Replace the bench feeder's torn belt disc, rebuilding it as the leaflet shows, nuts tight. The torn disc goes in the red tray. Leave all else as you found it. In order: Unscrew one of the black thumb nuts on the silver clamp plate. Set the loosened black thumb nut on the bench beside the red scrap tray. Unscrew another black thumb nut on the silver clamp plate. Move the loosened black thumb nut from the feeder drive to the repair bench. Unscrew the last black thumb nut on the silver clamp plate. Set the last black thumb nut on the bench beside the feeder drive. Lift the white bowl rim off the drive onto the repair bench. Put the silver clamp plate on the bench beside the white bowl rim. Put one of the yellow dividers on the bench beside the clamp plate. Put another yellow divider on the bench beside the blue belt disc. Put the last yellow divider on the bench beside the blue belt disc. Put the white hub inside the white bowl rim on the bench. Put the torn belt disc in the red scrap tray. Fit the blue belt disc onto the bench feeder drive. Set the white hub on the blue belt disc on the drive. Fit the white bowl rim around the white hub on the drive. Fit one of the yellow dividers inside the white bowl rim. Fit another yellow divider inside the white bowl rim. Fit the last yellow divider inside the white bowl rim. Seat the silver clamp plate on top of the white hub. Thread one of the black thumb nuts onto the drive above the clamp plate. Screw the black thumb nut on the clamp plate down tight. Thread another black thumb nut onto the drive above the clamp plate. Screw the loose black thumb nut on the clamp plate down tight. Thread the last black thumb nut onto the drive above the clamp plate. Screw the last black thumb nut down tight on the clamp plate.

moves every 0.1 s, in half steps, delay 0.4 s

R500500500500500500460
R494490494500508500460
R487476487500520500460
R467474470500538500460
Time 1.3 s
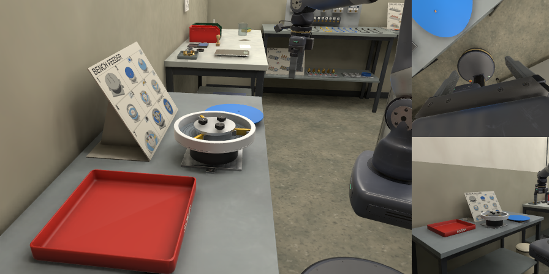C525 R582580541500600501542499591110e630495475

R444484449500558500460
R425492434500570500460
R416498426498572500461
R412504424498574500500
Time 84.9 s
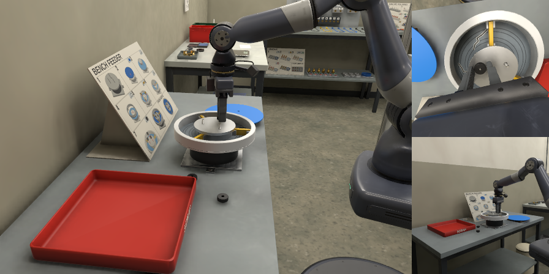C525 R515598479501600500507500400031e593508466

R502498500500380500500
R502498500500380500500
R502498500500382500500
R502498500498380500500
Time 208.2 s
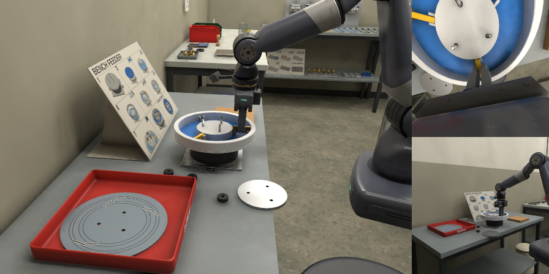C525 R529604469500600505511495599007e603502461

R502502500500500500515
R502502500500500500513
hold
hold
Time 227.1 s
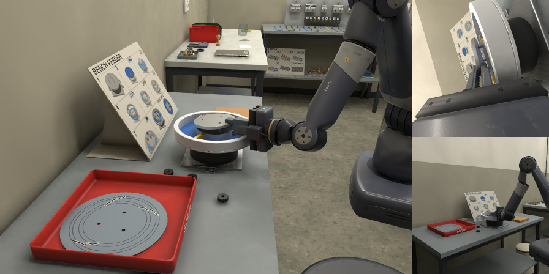C525 R518596464421512560510599493008e593509440

R504502500491500488500
R506502498489500485500
R508506498487500481500
R506508498483500479500
R506508498481500477500
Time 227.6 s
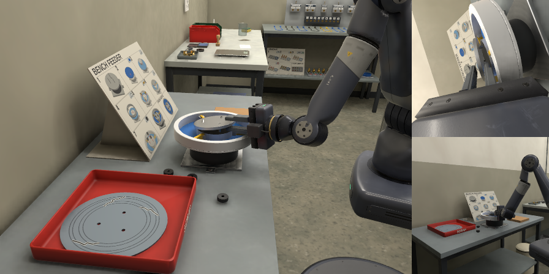C525 R518596465421519559515598489019e597507442

R506512498483500475500
R504514500483500475500
R502514500483500477500
R502510500483500479500
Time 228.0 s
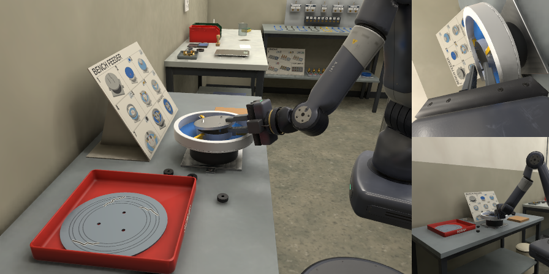C525 R519597464425534556528594480019e603503445

R506502498489500487500
R510492495496500496500
R514484491
R516478491
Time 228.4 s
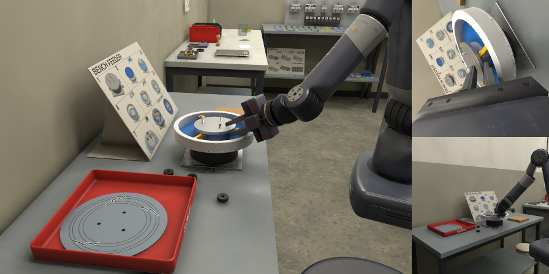C525 R520600464433554550544584468019e608500448

R518472491
R516470491
R510480495
hold
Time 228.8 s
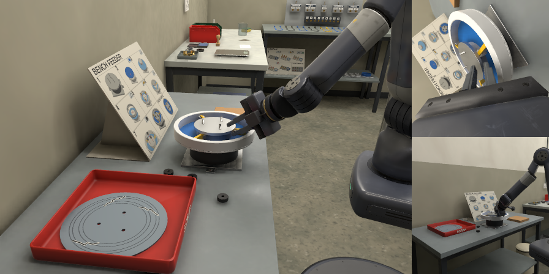C525 R521599462436560548548580464019e612498449

R502498502
hold
R502496502498502500514
R500484502488512507500
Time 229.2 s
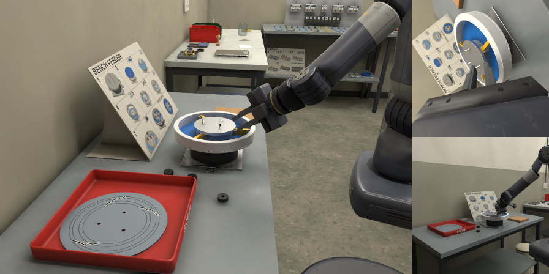C525 R524594460436560548548580464019e618496450

R500474502477526517500
R500476500465540522500
R494484494455552524500
R481492487451558524500
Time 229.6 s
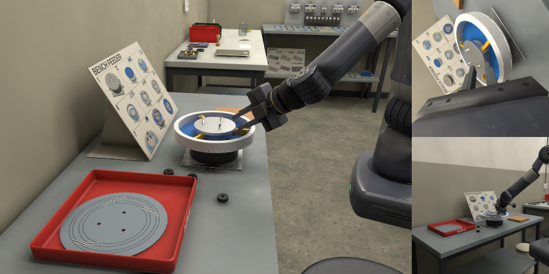C525 R524593460436560548548580464022e618496450

R465498476451558524500
R450500467449560523500
R440502461449558523500
R434504457451558524500
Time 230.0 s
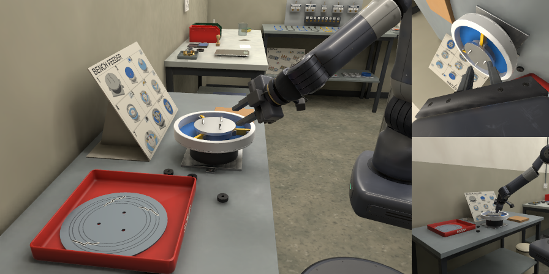C525 R523589459442564550517570430033e620496451

R434506455451560522500
R432510453449560519500
R434514455449560517500
R446518461451562514500
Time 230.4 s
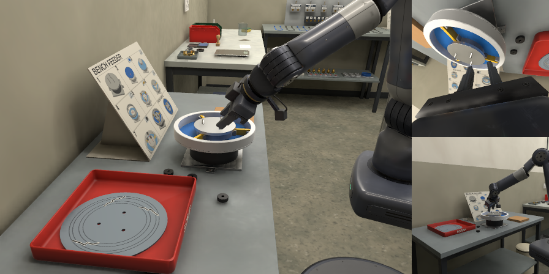C525 R511589452452574548470537412033e610499447

R462522468451562510500
R481532479454564504500
R497542490456566498500
R504558494458568490500
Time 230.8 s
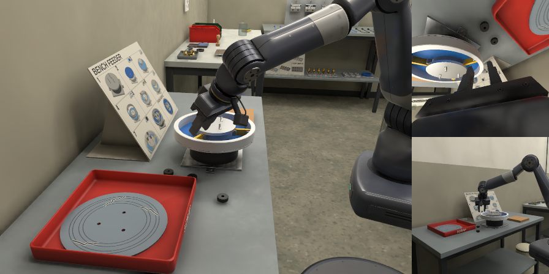C525 R497592442461584538429500429033e596507443

R508570494461568484500
R508572494463566482500
R508564494467564482500
R506548494475550485500
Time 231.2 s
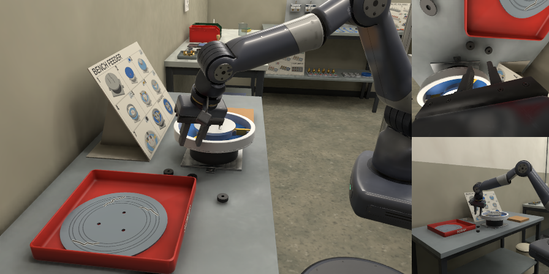C525 R493599438473593526407482469033e586514443

R506534496485532489500
R504516498492516494500
R504504500
hold
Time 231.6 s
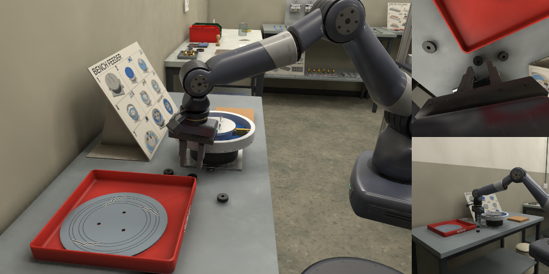C525 R494616437496600505404494527033e576523446

hold
R502506502
R502516502
R502520502
R502516502
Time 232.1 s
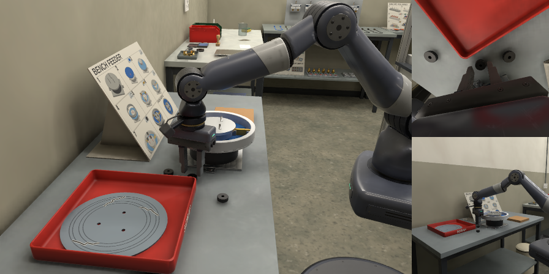C525 R495619436500600500407500538033e573527448

R502512502
R502508502
R502504500
hold
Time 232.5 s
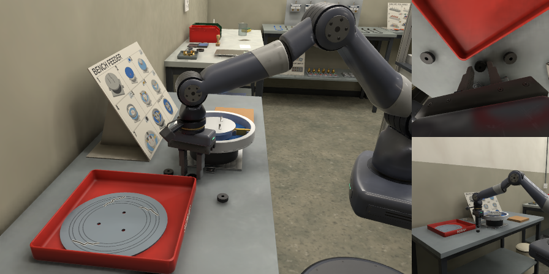C525 R495622436500600500407500537033e572528448

hold
hold
hold
R504498502500500500467
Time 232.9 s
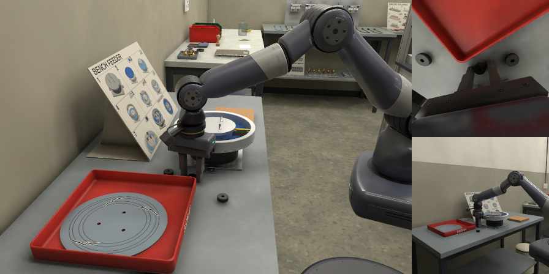C525 R495624436500600500407500537033e571529448

hold
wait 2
R502496500500498500500
R502492500498490500500
R502486500498476500500
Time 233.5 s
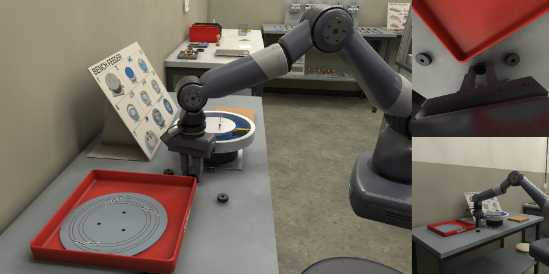C525 R495625436500600500407500537025e571529448

R502476502500448502500
R502464502500426502500
R502442500500426500500
R502420500500434500500
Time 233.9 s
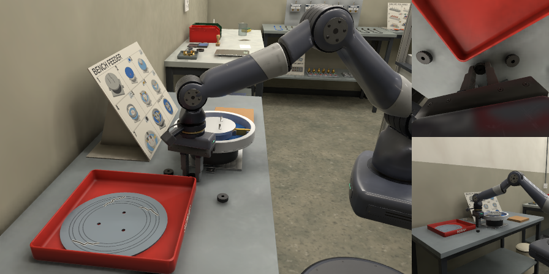C525 R495624436500600500405501532024e571528448

R504404500500440500500
R504402504500442500500
R505420516500442500500
R506446534500446500500
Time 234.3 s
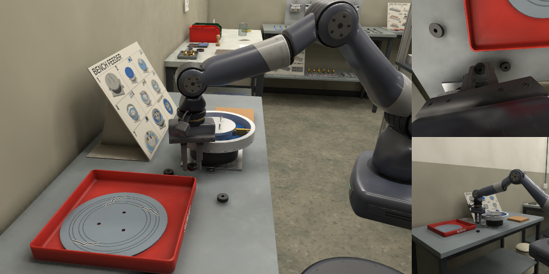C525 R495616436500600500401500489024e573526448

R511468565500454500500
R515478593500458500500
R518486611500462500500
R518490615500464500500
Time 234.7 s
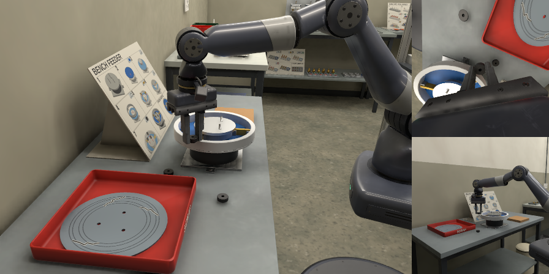C525 R495596439500600500418500443024e578521449

R517494603500462500500
R514500579500460500500
R508508546502464500500
R505516522502472500500
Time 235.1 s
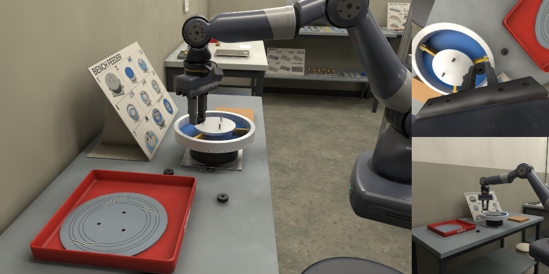C525 R498592456501600500437500423024e581516457

R504512506500484502500
R502504502500494502500
hold
hold
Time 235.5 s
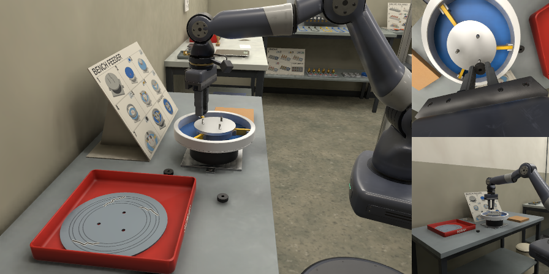C525 R500593473501600501463501407024e583515464

hold
hold
R504498500
hold
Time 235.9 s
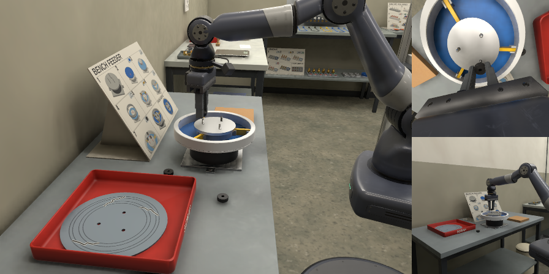C525 R500594474500600501468501405024e583515465

hold
R502498500
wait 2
R504500498
R504504498498500500500
R504504498
R506506500
R506504498
R504504498
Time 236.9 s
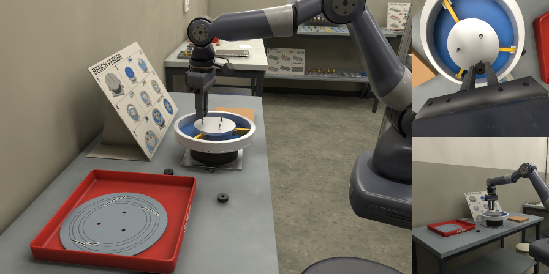C525 R501594473500600501467501405024e583515464

R502506500
R502510502
R502510502
R502508500
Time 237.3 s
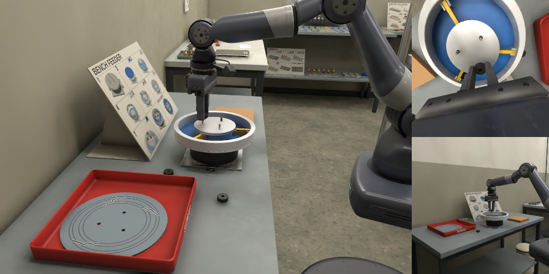C525 R501596473500600500467500405024e583515464

R502504500
hold
R502500500
hold
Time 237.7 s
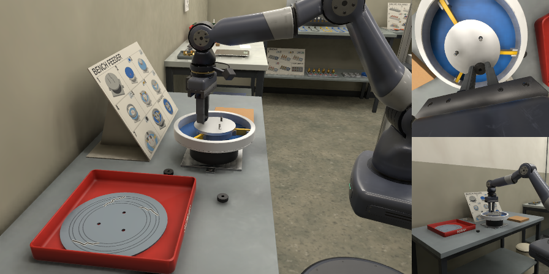C525 R501598473500600500468500405024e583516464

R502500500500508502500
R502500500500550502500
R502500500500594500500
R502500500500616500500
R502500500500620500500
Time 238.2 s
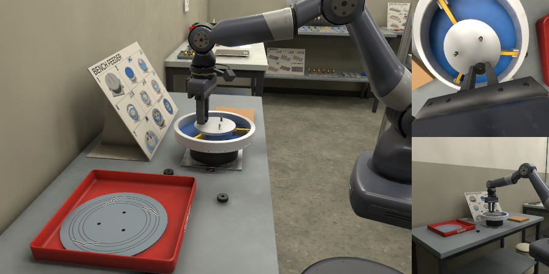C525 R501598473501600500468500405024e583516464

R502500500500620500500
R502500500500620500500
R502500500498620500500
R502500500498622500500
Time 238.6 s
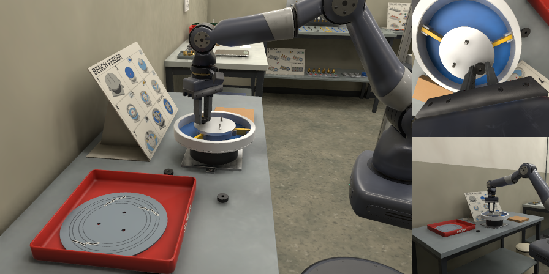C525 R501598473500600500421500439024e583515464

R500500500500622500500
R500500500500618500500
R500498500500618500500
R500498500500620500500
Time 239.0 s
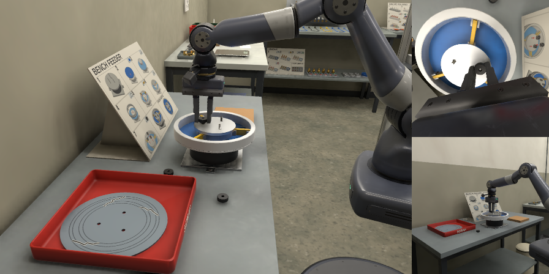C525 R501598473500600500401499512024e583515464

R500498500498620500500
R500498500498620500500
R500498502500620500500
R500498502500620500500
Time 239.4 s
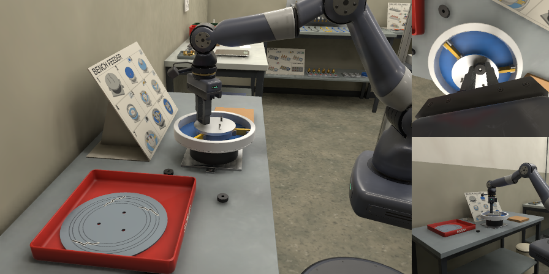C525 R501599473499600501448499585024e583515464

R500498502500620500500
R500498502500622502500
R500498502500620502500
R500498502500618500500
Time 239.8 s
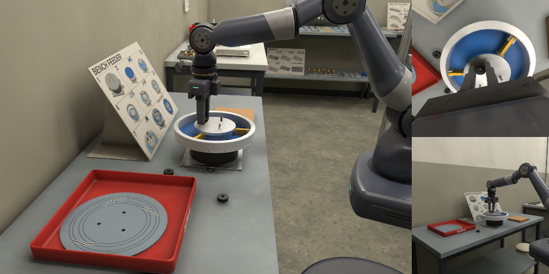C525 R501599473500600501545499589024e583515464

R500498502500620500500
R502498502500622500500
R502498502500622500500
R502498502500620500500
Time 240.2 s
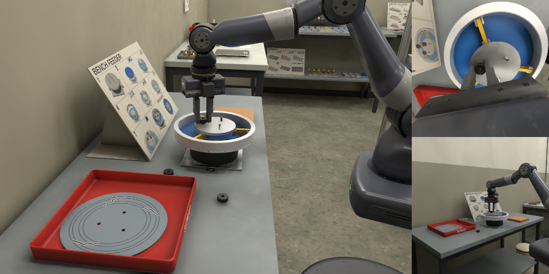C525 R501599473500600501598500521024e583515464

R502498502500620500500
R502498502500612500500
R502498502500568500500
R502498502500524500500
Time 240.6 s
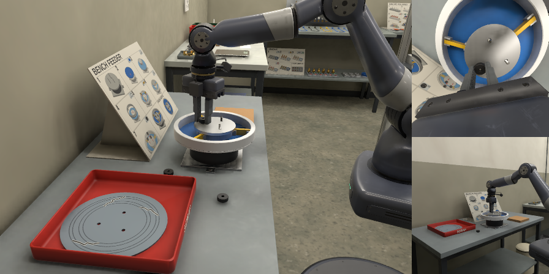C525 R501599473500600500577500436024e583515464

hold
hold
R502498502500450500514
R502498502500400500507
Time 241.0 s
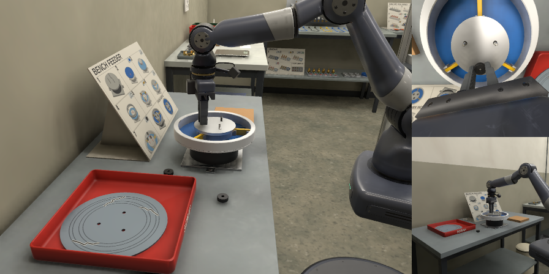C525 R501599473500600500514500401024e583515464

R504498500500382500500
R504498500500380500500
R502498500500380500500
R502498500500380500500
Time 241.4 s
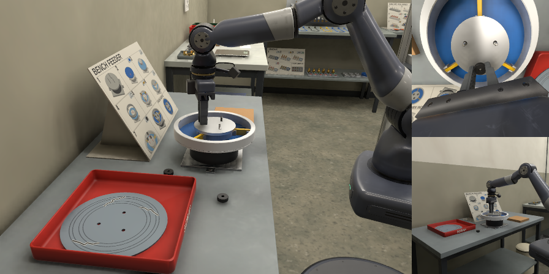C525 R501599473500600500526500403028e583515464

R502498500500380500500
R502498500500382500500
R502500500500382500500
R502498500498380500500
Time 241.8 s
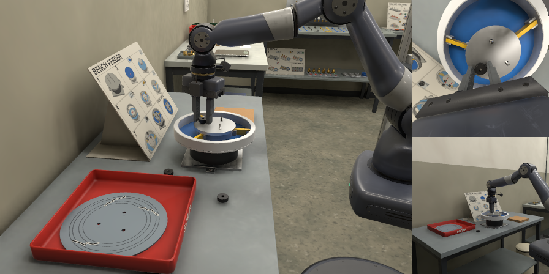C525 R501599473500600501591500459031e583516464

R504498500498378500500
R504498502500380502500
R502498502500380502500
R502498502500380500500
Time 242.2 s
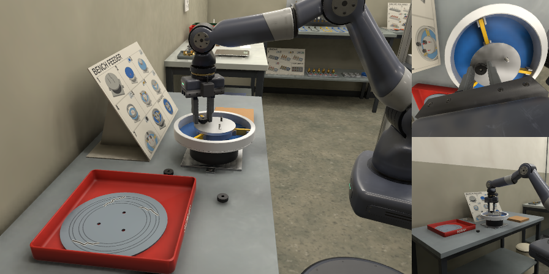C525 R501599473500600501589499546031e583516464

R502498500500380500500
R502498500500380500500
R502498500500380500500
R502500500500382502500
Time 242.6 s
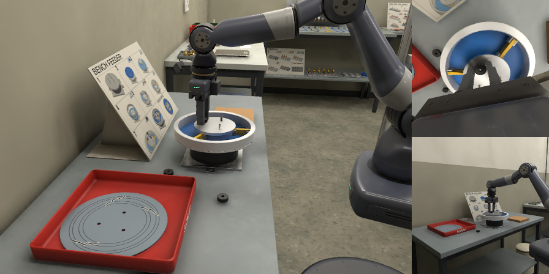C525 R501599473499600500519500598031e583515464

R504498500500382502500
R504498502500380500500
R502498502500380500500
R502498500500380500500
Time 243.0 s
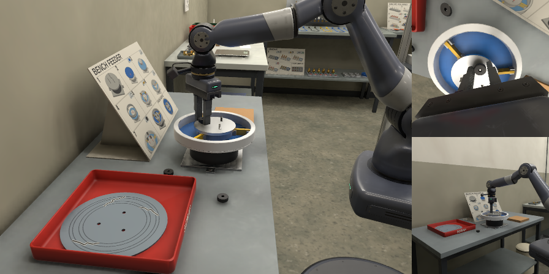C525 R501599473500600500435500576031e583516464

R502498500500380502500
R502498500500378502500
R504498502500380500500
R504498502500390500500
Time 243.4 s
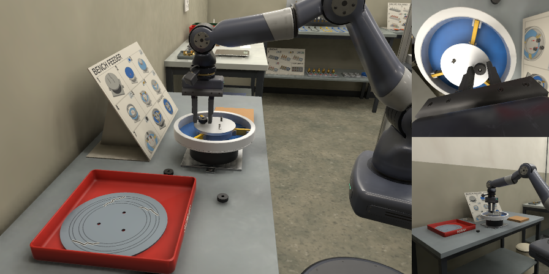C525 R501599473500600500400500497031e583516464

R502498500500430500500
R502498500
hold
hold
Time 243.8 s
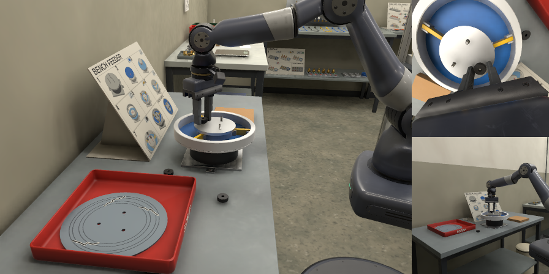C525 R501599473500600500432500427031e583516464

R502498500500550502469
R502498500500600502500
R502498500500620500500
R502498500498620500500
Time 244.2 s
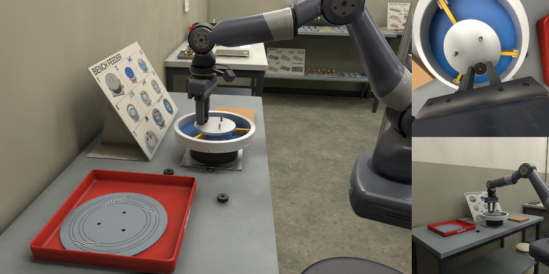C525 R501599473501600500468501405031e582516464

R502498500498618500500
R502498500500620500500
R502498500500620500500
R502498500500622500500
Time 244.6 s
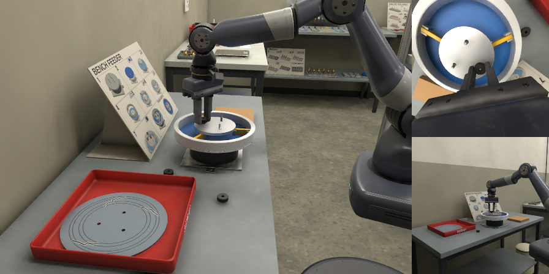C525 R501599473500600500428500431025e583516464

R500498500500620500500
R500498500500620500500
R500498500500620500500
R500498500498620500500
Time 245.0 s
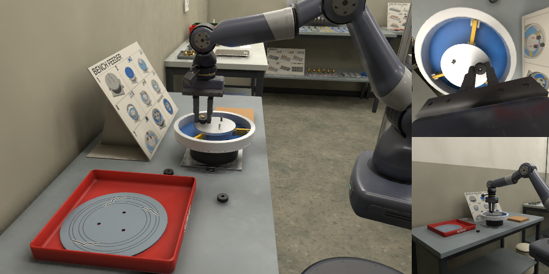C525 R501599473500600500403500523024e583515464

R500498500500618500500
R500498500500620500500
R500498502498620500500
R500498502500620500500
